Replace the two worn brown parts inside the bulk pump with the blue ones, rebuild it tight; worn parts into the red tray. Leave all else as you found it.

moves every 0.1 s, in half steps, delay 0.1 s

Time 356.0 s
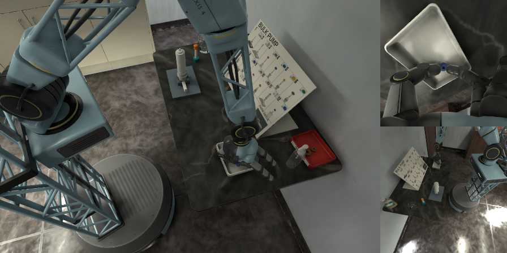C557 R535699337509599497593490464011t500481658i530624657m500516661r470625657e488521344

Ri500493506r500493506
Ri500492506m500494498r500492506
Ri500492506r500492506
Ri500492506r500492506
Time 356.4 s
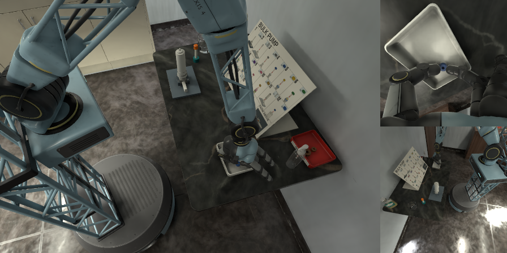C557 R535699337509599497593490464011t500481658i530616664m500515660r470616664e488521344

Ri500492505r500492505
R500494500i500492505r500492505
R500482500i500492505r500492505
R500466500i500492505r500492505
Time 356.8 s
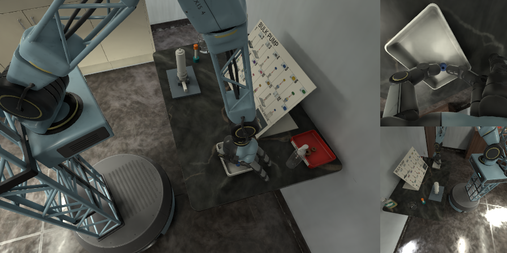C557 R535698337509599497593490464011t500481658i530606670m500515661r470606670e487520344

R497450503500498500500i500492504r500492504
R489438519499492502500
R480434541499482502500
R467444569500472503500i500497501r500497501
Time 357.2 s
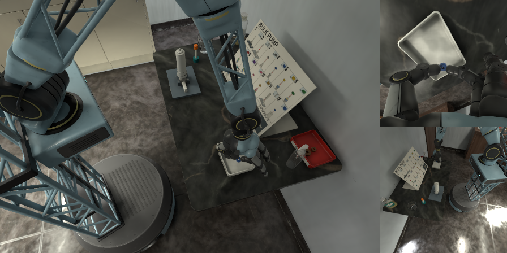C557 R533687340510599497594490469011t500481658i530597675m500515661r470598675e478510346

R455454588500462503500
R452460598499458504500
R450460600499458504500
R452458598500458503500
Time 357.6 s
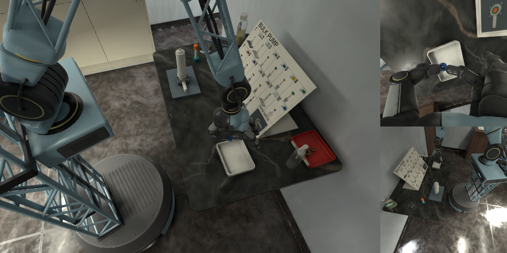C557 R524676360509600499600491497011t500481658i530595676m500515661r470595676e468501355

R450458597500458503500e454468516
R450458600502458504500e457472513
R453460600502458504500e458474514
R450460600502458501500e461476514
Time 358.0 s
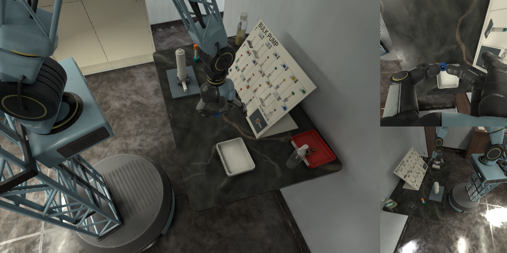C557 R513667381507600501596493529011t500481658i530595676m500515661r470595676e458494360

R449460599502458501500e463478513
R452458598503458503500e464482511
R452460598503458503500e468486509
R453458600502458501500e472486510
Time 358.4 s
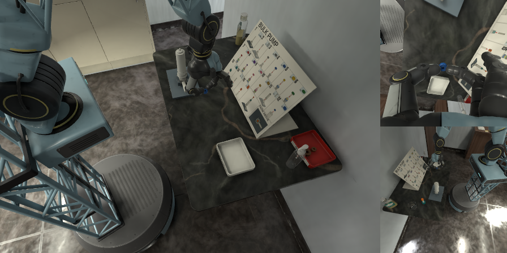C557 R503658403506600504581493558011t500481658i530595676m500515661r470595676e449490364

R453458600502458501500
R452458601504458501500
R450460600504458501500
R452462598503458500500
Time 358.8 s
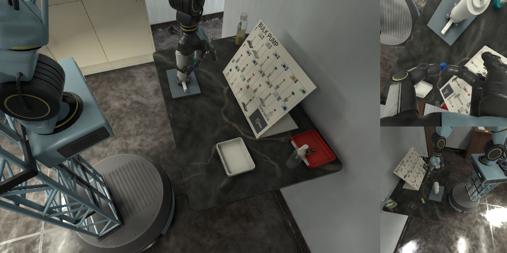C557 R492649425505600506558492581011t500481658i530595676m500515661r470595676e443487367

R452468598503458500500
R454482590503460500500
R462496578503466500500
R476514548503480500500
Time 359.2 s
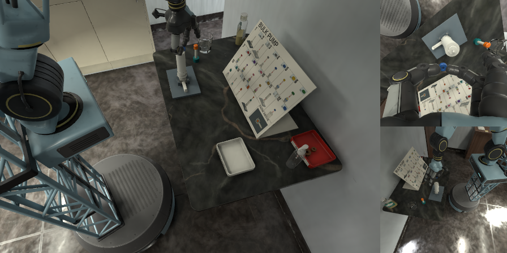C557 R482643446503600509531491595011t500481658i530595676m500515661r470595676e443488372

R490524523502492501500
R498518506
hold
hold
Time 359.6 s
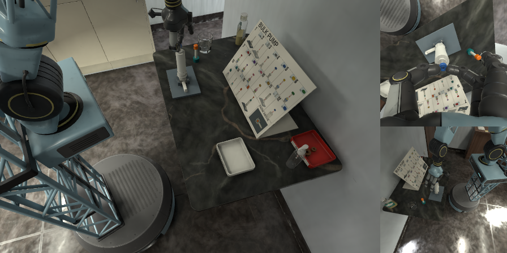C557 R480647451502600509524490597011t500481658i530595676m500515661r470595676e446490375

hold
hold
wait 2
R500502500
R500506500
